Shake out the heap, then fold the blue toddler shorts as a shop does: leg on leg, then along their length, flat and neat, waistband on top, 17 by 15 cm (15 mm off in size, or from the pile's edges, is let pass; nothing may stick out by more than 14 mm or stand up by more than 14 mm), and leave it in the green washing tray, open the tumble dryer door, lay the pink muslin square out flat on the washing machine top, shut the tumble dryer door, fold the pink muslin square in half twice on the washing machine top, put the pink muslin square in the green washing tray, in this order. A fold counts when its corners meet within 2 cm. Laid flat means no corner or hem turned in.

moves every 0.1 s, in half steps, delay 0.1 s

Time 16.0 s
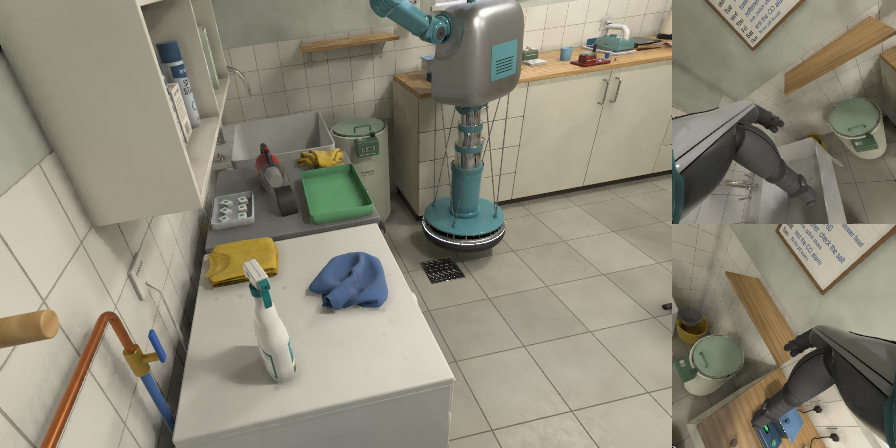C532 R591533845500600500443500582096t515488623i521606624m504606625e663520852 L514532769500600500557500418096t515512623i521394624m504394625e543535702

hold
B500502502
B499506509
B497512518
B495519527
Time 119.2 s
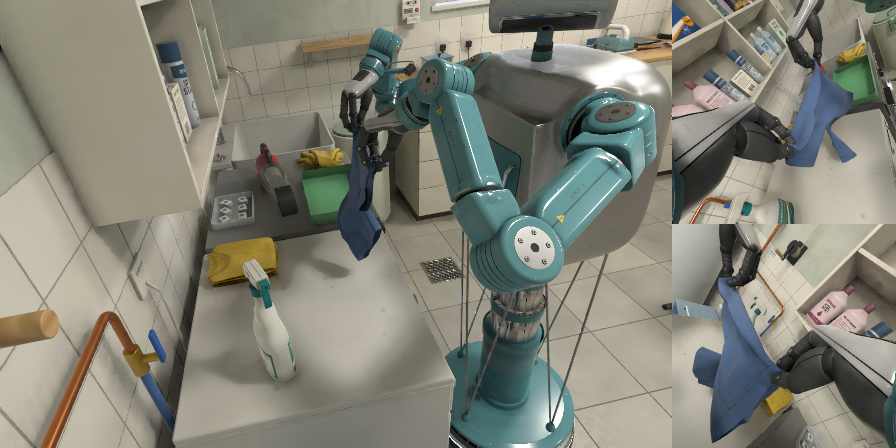C532 R502588497484597483432477431000t515539625i521551626m506549624e533594577 L512587439486598512575519437000t514454624i524443624m503444625e549591364

R518538516510494483500 L531510522495502491500
R523550517511492480500 L534518526494504487500
R525556519513492478500 L534524526494504485500
R527560519515492478500 L532530524494504485500
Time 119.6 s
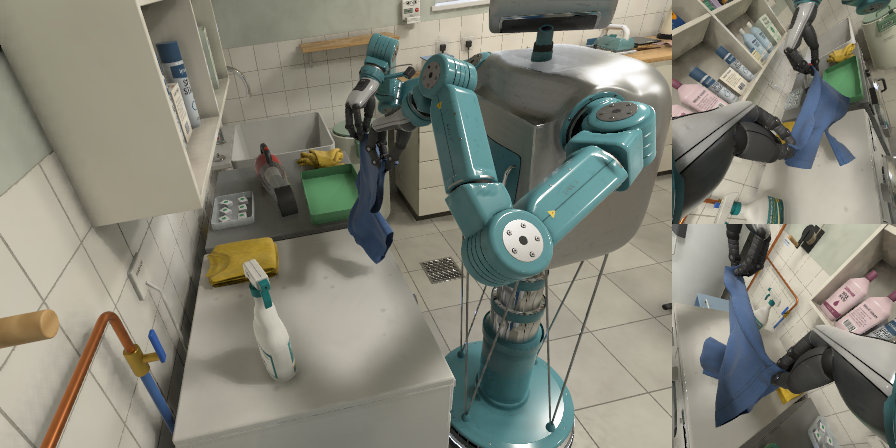C532 R506597501497599490433490427000t515539625i521551626m506549624e536596580 L518590444494599509575511434000t514454624i524443624m503444625e546590368

R527560519513492478500 L527530523496502486500
R528560516510496483500 L523536521497502490500
R531558518507500489500 L521540519497502492500
R533558518505502491500 L521546519497500494500
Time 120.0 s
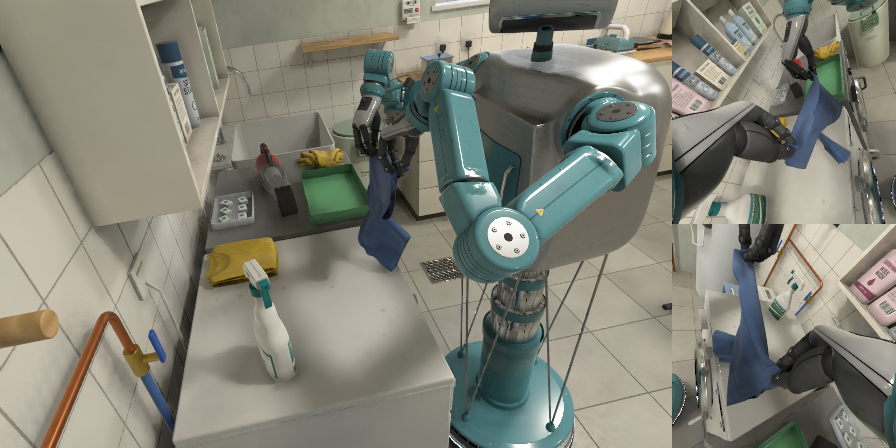C532 R512609505511599498435506424000t515539625i521551626m506549624e542599584 L524597448502600506574502433000t514454624i524443624m503444625e545593371

R533560518505500491500 L519548518499500494500
R528560516505500491500 L516554516499500494500
R526562515505502491500 L514560514497500494500
R522564513505502491500 L510564511497500494500
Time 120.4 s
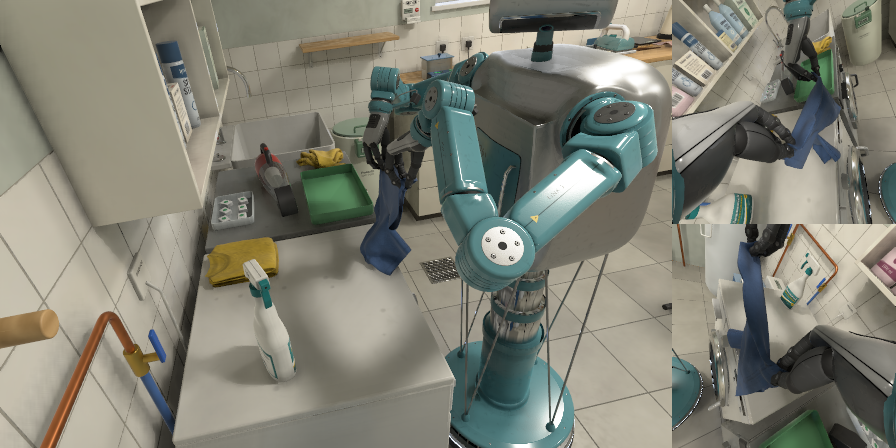C532 R519622508517599501435512425000t515539625i521551626m506549624e551600589 L528608452507600505574498433000t514454624i524443624m503444625e547599372

R515564510505502493500 L505566509497500494500
R505560505504504499500 L497568505498498498500
R494556503501506506500 L484566500499496504500
R488550502501506510500 L473562496499496506500
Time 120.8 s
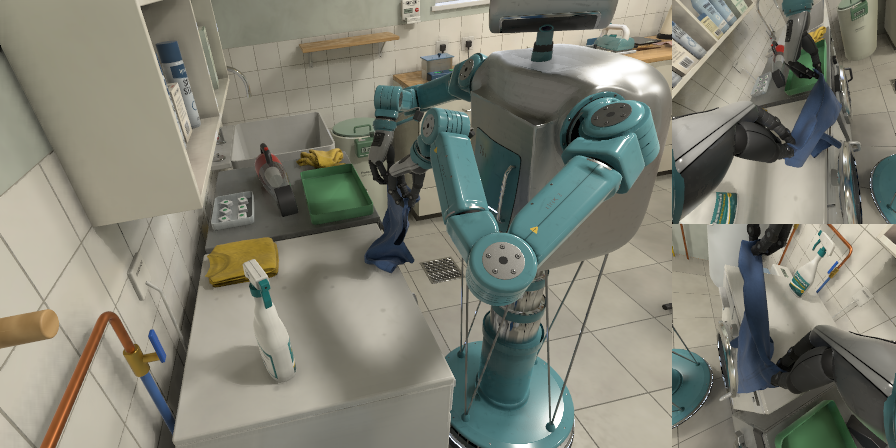C532 R522635510520598504434516427000t515539625i521551626m506549624e556603591 L528622454509600503574495433000t514453624i524443624m503444625e552607372

R484544500502506512500 L465558495499496506500
R479540497502506512500 L459556493497496506500
R475538497501506510500 L453552494
R473536496499506510500 L451548493499496504500
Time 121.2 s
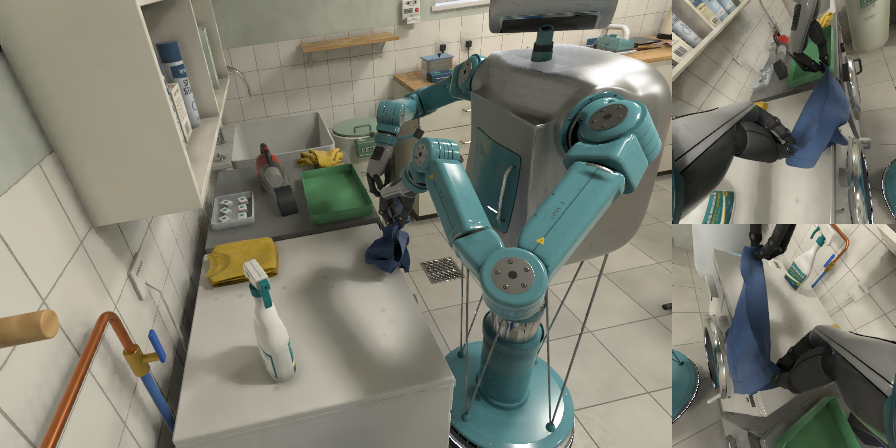C532 R518644510512599504430512430000t515539625i521551626m506549624e559606590 L521634453505600501576497435000t514453624i524443624m503444625e556612371

R473534496499506510500 L448546491499496506500
R471530496501506510500 L448546491499496506500
R467528496501506510500 L446542491499496506500
R461528495499504508500 L442540490499494508500
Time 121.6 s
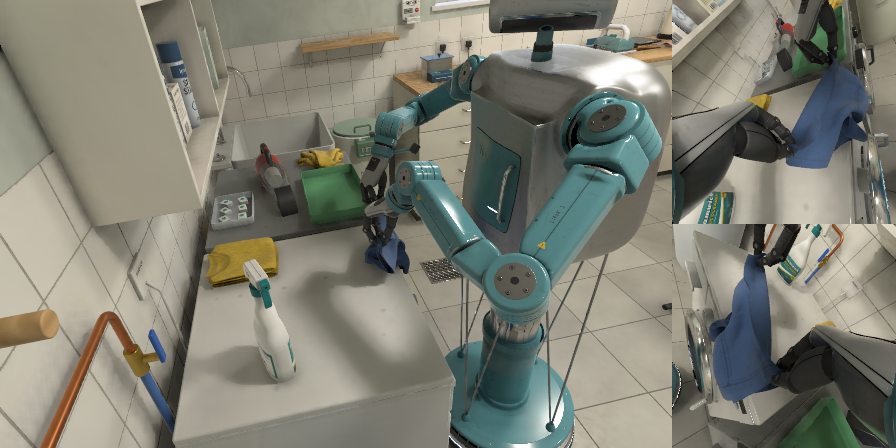C532 R511651509506600504426507433000t515539625i521551626m506549624e559611588 L510644451502600500578499437000t514453624i524443624m503444625e557615372

R457526494497502506500 L442538490499494510500
R451524493497502505500 L440534488501494510500
R446522491497502505500 L438530488501494510500
R442520490497502505500 L436528489499494510500
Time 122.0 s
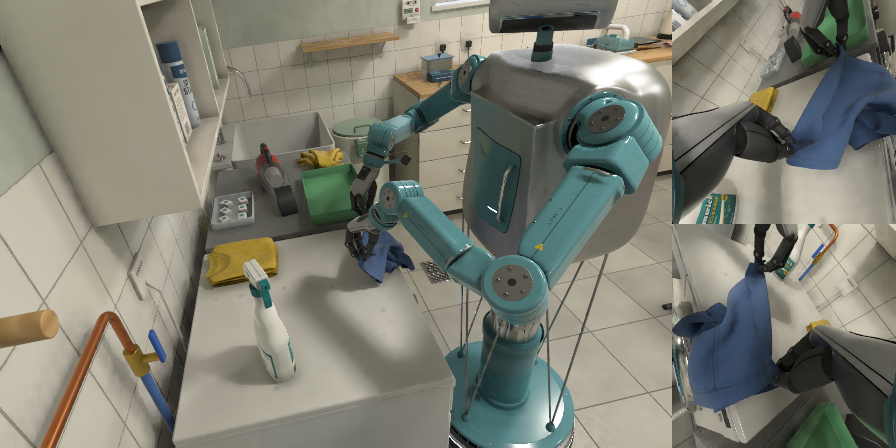C532 R502657507502600502425503434000t515539625i521551626m506549624e557616583 L498652449496600501580504440000t514454624i524443624m503444625e557616374

R440518492497502505500 L436528489499494510500
R438516490497502505500 L436526487501494510500
R436514490497502505500 L434522487502494512500
R434514489495502507500 L432520487502494512500
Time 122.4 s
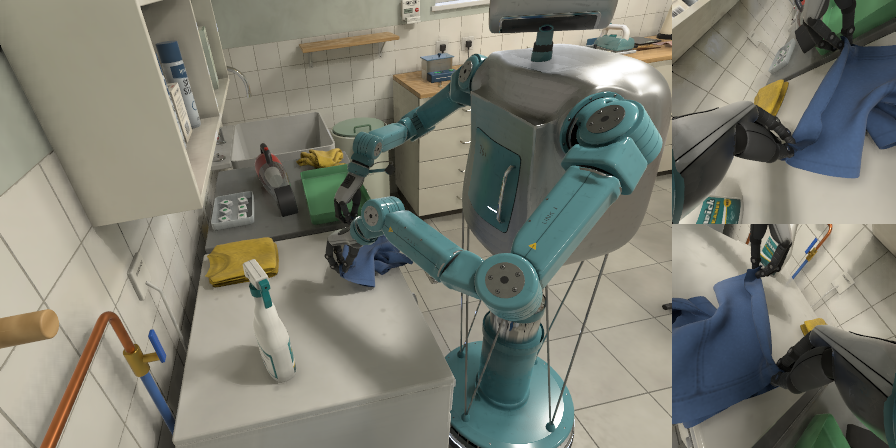C532 R489661505499600499424499435000t515539625i521551626m506549624e552619577 L484658447490599500582509443000t514453624i524443624m503444625e555617378

R434512491495502507500 L432516487500494512500
R434510491497502506500 L432514487500494514500e483492523
R434508489499502508500 L432512487500496516500
R434508487501502508500 L431512485498496516500
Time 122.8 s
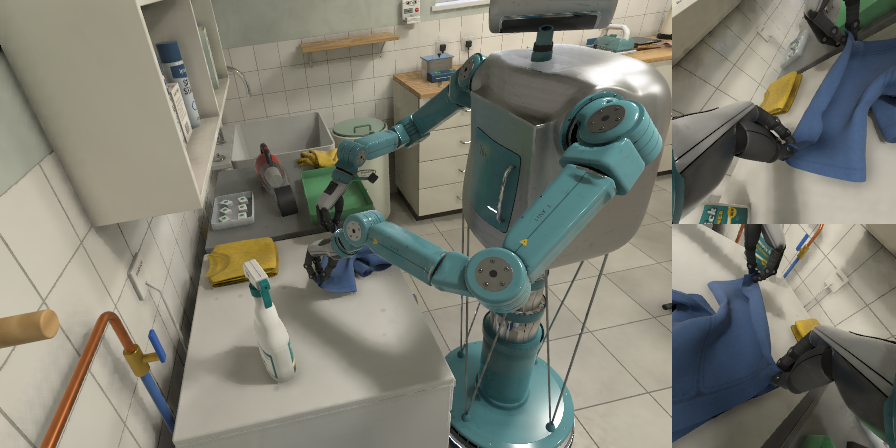C532 R475663503495600497423494437000t515539625i521551626m506549624e546621570 L470662444481598500583516446000t514453624i524443624m503444625e552616382

R432508489501502508500 L433512485498496518500
R432506489499502508500 L432508487499496520500
R432506489499502510500 L433508485498496518500
R438504488501502508500 L438504486498498516500
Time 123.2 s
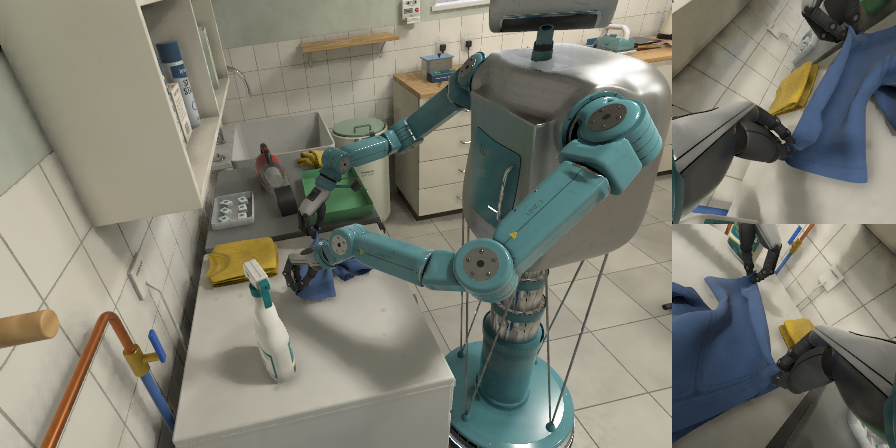C532 R461665500490599497423490438000t515539625i521551626m506549624e540621561 L456665442469595498581525447000t514453624i524443624m503444625e549616389

R446502489501502508500 L446502487498498514500
R459500493 L458500490498498512500
R471498496499502504500 L471498494499498510500
R484498500 L485498496
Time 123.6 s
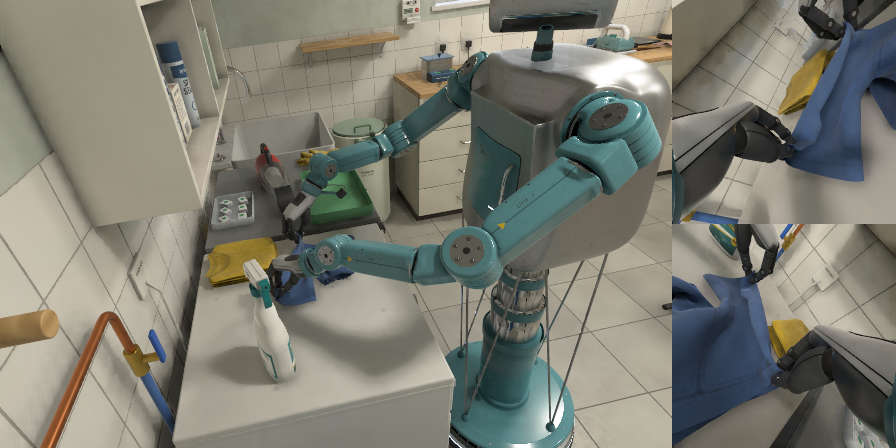C532 R451666498486599497422487438000t515539625i521551626m506549624e535620555 L446666440461592497579532447000t514453624i524443624m503444625e546614395

L494498497
R498498500500500502500
hold
R500498502
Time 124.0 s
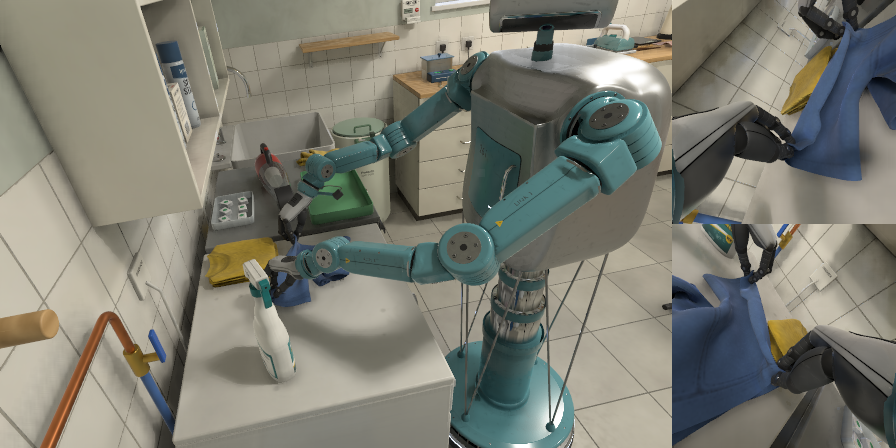C532 R450666497485599497422486439000t515539625i521551626m506549624e535620554 L445665439459591497579533448000t514453624i524443624m503444625e545614395

R502492502 L502494498
R504484501 L506486497500500498500
R510470501498500498500 L511478492499502494500
R516456496 L516470488501502492500
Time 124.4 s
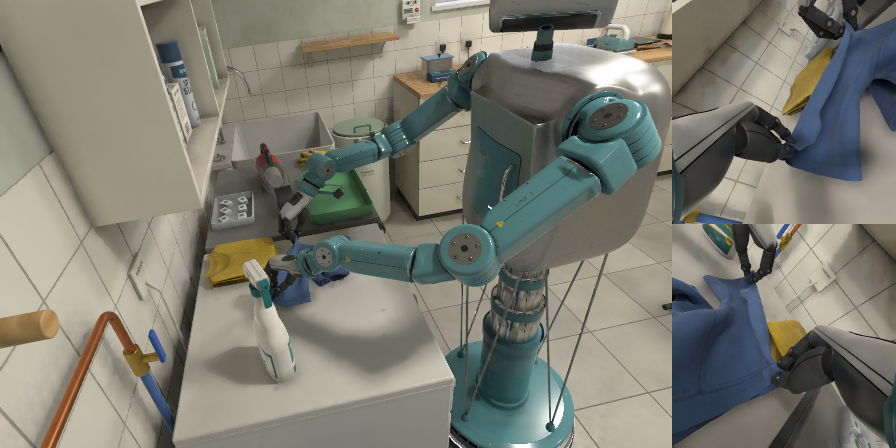C532 R450664497485599497422486439000t515539625i521551626m506549624e535620556 L446664439460592497579532447000t514453624i524443624m503444625e546613393

R523444491498500498500 L522462485501504492500
R531436488497500496500 L526456482501504492500
R536434483497500496500 L530456480501504490500
R537434479497500496500 L529456478501504490500
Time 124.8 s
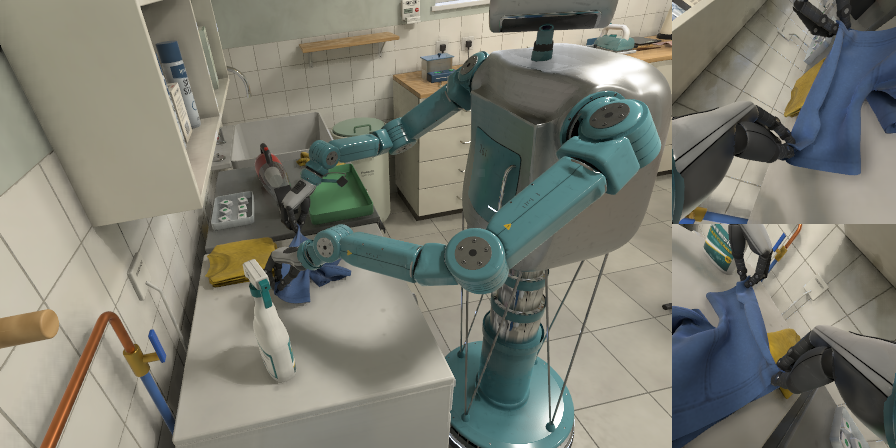C532 R456652495486599495422486439000t515539625i521551626m506549624e535618559 L451656436465594498579528445000t514453624i524443624m503444625e547610384

R539434479497500496500 L529456478501504490500e506474455
R539434477496500499500 L530456480501504490500e506472457
R541436476496500499500 L530458480501504492500
R541436476497500496500 L530460480501504492500
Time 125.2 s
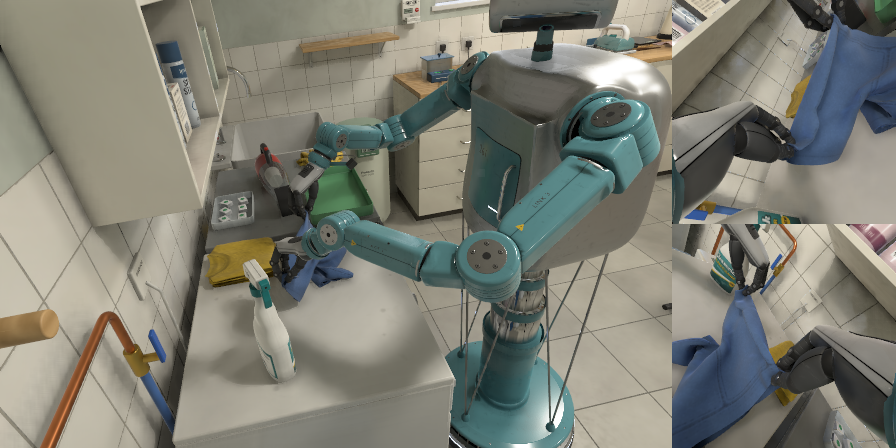C532 R464639490487599493422486440000t515539625i521551626m506549624e534616560 L457647432471596500579523443000t514453624i524443624m503444625e548606375

R543436476498500498500 L530460480501506492500
R543438474498500500500 L527460478501508492500
R545440472496500503500 L527460478501508490500
R546442470496502503500 L527462478501508490500
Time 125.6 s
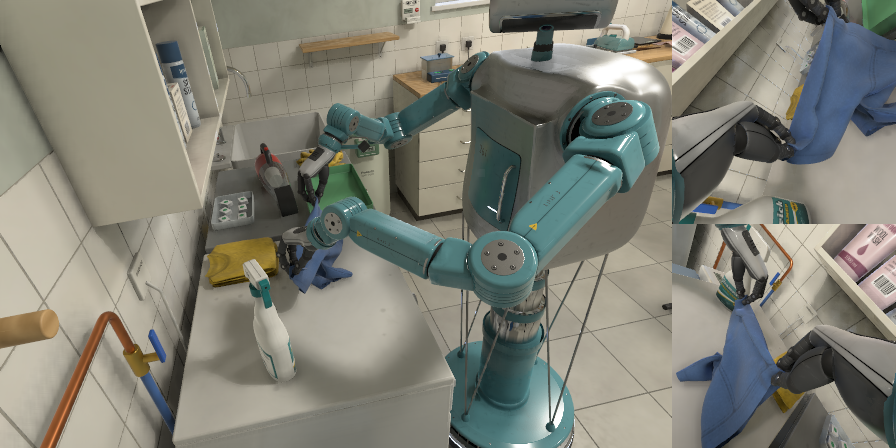C532 R473626485487599491421485440000t515539625i521551626m506549624e532614559 L463639428476597502577520439000t514453624i524443624m503444625e550601369

R546444470498502502500e482484486 L528464480501510492500
R546446468498502502500 L528466480501510494500
R548448467498500502500 L525466478501508494500
R550450467498500502500 L528468480499508492500
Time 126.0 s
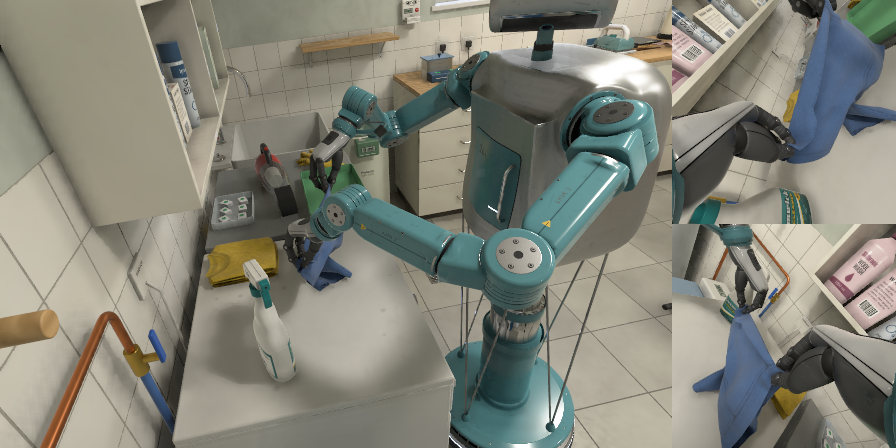C532 R482615478485598489421482442000t515539625i521551626m506549624e528611554 L469632425481598504574517434000t514453624i524443624m503444625e553597364

R550448465498502502500 L528468480499508492500
R550450465498502502500 L526468480501508494500
R549450463498500502500 L526468480501508494500
R549450463498500502500 L526470480501506494500
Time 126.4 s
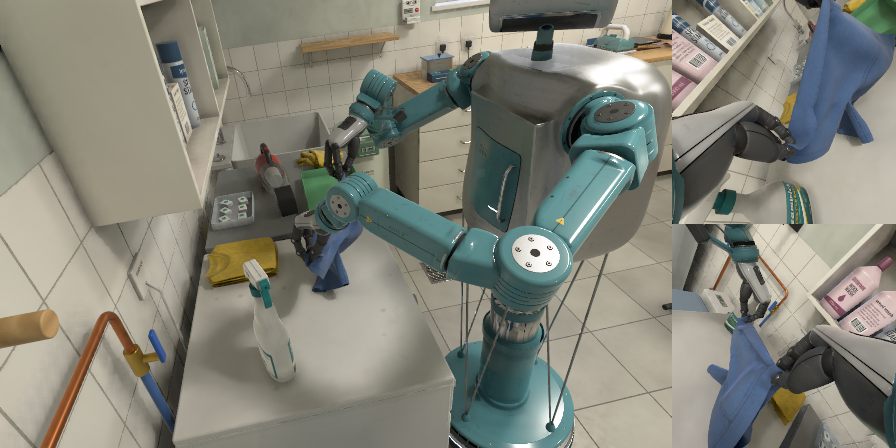C532 R493604471483598488421479443000t515539625i521551626m506549624e523607545 L475625421486599505571514430000t514453624i524443624m503444625e555594359

R549450463496500503500e469454462 L526470480499506494500
R549452463498502502500e464432473 L526470480499506494500
R550452465498502502500e466420472 L524470481501508494500
R552452465e471418468 L525470478501508494500
